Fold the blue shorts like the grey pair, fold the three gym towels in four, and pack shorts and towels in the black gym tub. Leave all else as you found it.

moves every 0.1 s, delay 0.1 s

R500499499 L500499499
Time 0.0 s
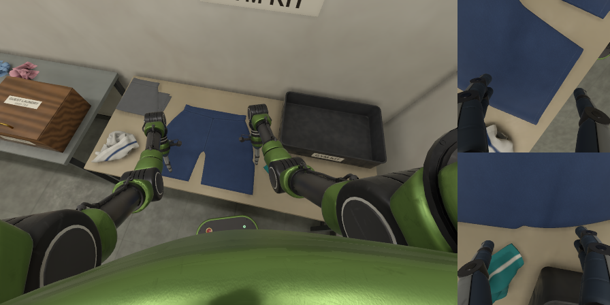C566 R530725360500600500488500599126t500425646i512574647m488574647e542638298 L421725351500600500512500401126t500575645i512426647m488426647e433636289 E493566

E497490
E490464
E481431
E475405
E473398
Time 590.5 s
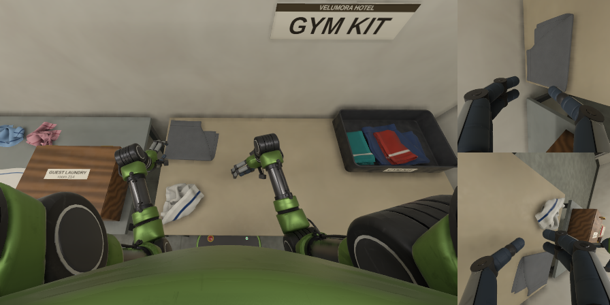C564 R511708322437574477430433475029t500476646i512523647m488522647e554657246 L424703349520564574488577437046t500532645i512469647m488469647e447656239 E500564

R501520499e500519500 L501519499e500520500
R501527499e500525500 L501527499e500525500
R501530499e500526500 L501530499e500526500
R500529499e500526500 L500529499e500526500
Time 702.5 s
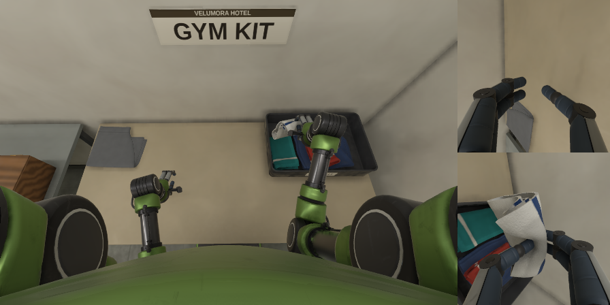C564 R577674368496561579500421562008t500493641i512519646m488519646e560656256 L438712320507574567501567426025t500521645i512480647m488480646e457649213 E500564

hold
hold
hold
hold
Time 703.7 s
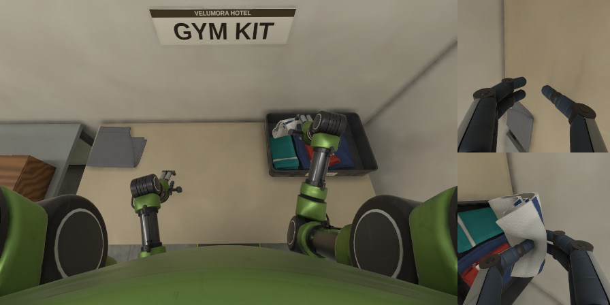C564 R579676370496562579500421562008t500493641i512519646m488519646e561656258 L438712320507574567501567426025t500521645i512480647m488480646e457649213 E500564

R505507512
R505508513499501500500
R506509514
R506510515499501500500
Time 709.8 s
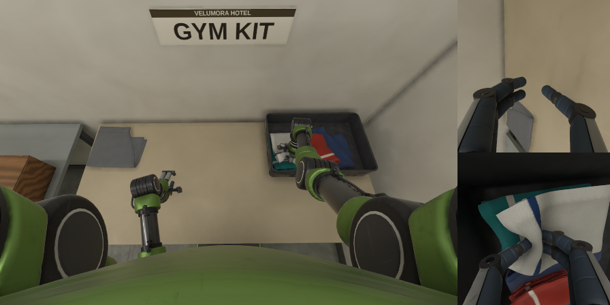C564 R583742364500599516500484599009t500490643i512517645m488516645e569640300 L438712320507574567501567426025t500521645i512480647m488480646e457649213 E500564

R499506498496500500500
hold
R499501496497500500500t500526484m500478491e505476525
Re503484516
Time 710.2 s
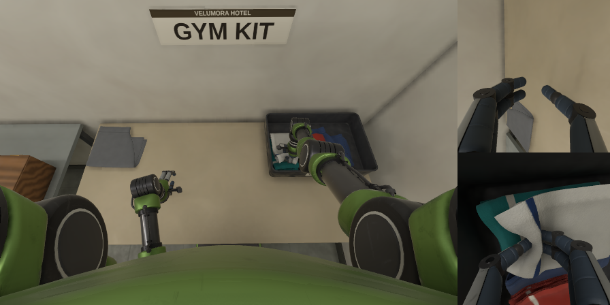C564 R583745364500599512500488599009t500490643i512516645m488515645e571631310 L438712320507574567501567426025t500521645i512480647m488480646e457649213 E500564

hold
hold
hold
hold
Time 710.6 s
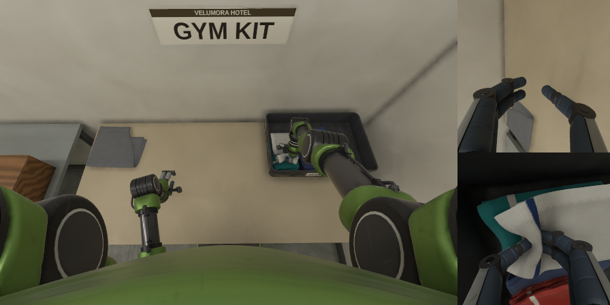C564 R583745364500599511500489599008t500490643i512516645m488515645e571627315 L438712320507574567501567426025t500521645i512480647m488480646e457649213 E500564

hold
R499499497500500500500t500522487i500482493m500482493
Rt500504496i500496498m500497498e500500499
Rt500481501i500513501m500514501
Rt500474502i500519502m500520502
R500499498t500474502i500521502m500521502
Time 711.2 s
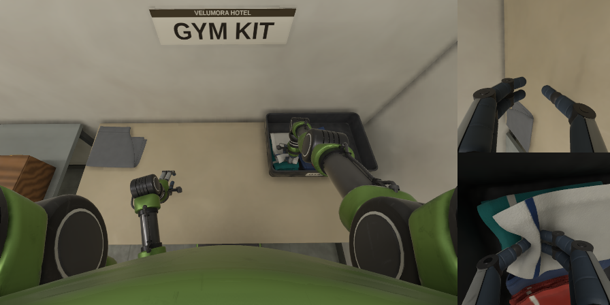C564 R583745364500599511500489599016t500485643i512518645m488518645e571626315 L438712320507574567501567426025t500521645i512480647m488480646e457649213 E500564

Rt500485501i500517501m500517501
Rt500495500i500512500m500512500
Rt500501500i500507499
Rm500500499
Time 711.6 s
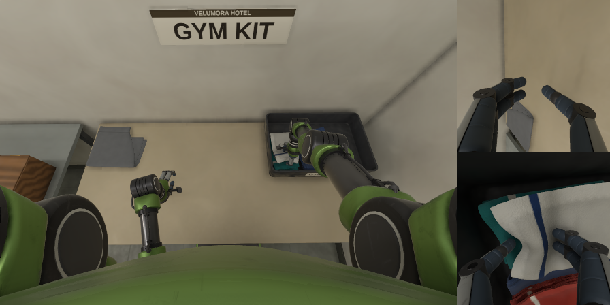C564 R583745364500599511500489599061t500462645i512539647m488540647e571627314 L438712320507574567501567426025t500521645i512480647m488480646e457649213 E500564

Ri500498500m500495500
Ri500494500m500494500
hold
Ri500495500
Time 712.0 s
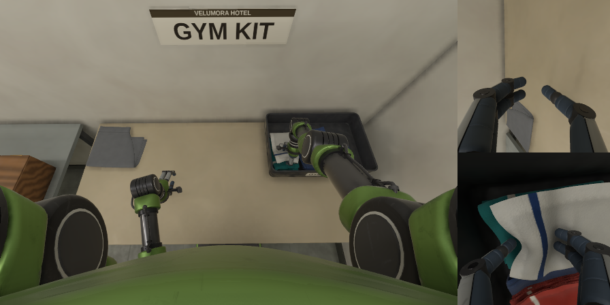C564 R583745364500599511500489599059t500463646i512540646m488539646e571627314 L438712320507574567501567426025t500521645i512480647m488480646e457649213 E500564

Rm500498500
hold
hold
R500496499501500500500e496520479
R500490498502500500500e492539457
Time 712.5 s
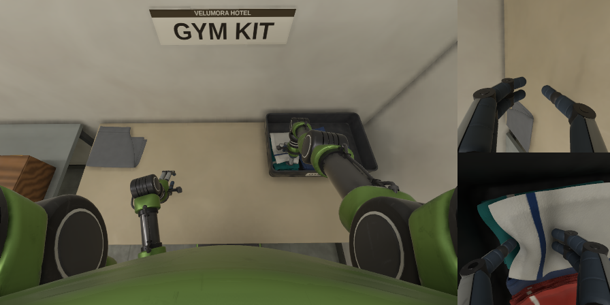C564 R583745364500599511500489599056t500463646i512536646m488537647e571627314 L438712320507574567501567426025t500521645i512480647m488480646e457649213 E500564

R500483494504500500500e490548443
R501477493505500500500e491540446
R502474492507500500500e493531454
R503474494507500500500
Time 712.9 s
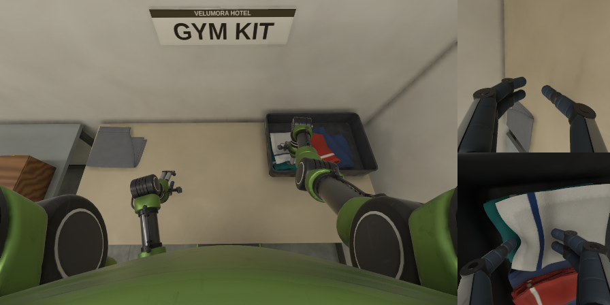C564 R584739363500599515499485599056t500463646i512536646m488536647e568641298 L438712320507574567501567426025t500521645i512480647m488480646e457649213 E500564

R505475494507501500500
R507476495507500500500
R510476494507500500500
R511477494508500500500
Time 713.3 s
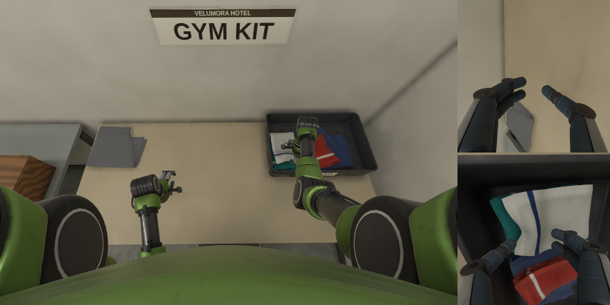C564 R585731361500597523500477597056t500463646i512536646m488536647e567648286 L438712320507574567501567426025t500521645i512480647m488480646e457649213 E500564

R511481495507500500500
R509485496505500500500
hold
hold
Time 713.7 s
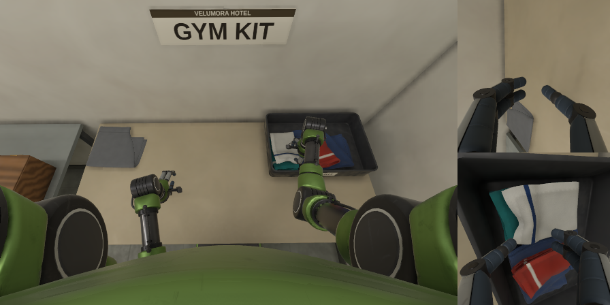C564 R589725360500595530500470595056t500463646i512536646m488536647e567651279 L438712320507574567501567426025t500521645i512480647m488480646e457649213 E500564

hold
hold
R500499499
hold
R500498499e500503499 L500502499e500503500
